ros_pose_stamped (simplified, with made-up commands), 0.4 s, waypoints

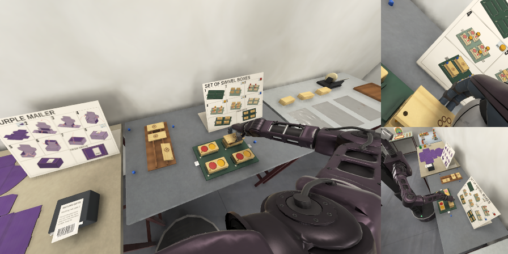R 448 -399 70, -1 0 -100, 100 0 -1, 47, tips 13 9 105, 20 68 105, 5 69 105, -9 36 47, -18 35 43. Base. Camera 124 -30 646, 62 -22 -76, -33 -94 0
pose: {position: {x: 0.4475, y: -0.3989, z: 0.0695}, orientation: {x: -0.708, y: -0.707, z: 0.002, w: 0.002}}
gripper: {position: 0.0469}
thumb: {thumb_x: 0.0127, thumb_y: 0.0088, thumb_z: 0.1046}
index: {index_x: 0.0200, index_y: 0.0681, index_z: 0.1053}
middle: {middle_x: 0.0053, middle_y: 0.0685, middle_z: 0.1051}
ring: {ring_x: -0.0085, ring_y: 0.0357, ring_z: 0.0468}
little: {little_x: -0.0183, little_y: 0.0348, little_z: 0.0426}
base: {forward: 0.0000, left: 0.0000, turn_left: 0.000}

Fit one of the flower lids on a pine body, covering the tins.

pose: {position: {x: 0.4470, y: -0.3989, z: 0.0659}, orientation: {x: -0.708, y: -0.707, z: 0.002, w: 0.002}}
gripper: {position: 0.0325}
thumb: {thumb_x: 0.0135, thumb_y: 0.0276, thumb_z: 0.1014}
index: {index_x: 0.0191, index_y: 0.0569, index_z: 0.1040}
middle: {middle_x: 0.0051, middle_y: 0.0606, middle_z: 0.1038}
ring: {ring_x: -0.0086, ring_y: 0.0359, ring_z: 0.0465}
little: {little_x: -0.0178, little_y: 0.0340, little_z: 0.0434}
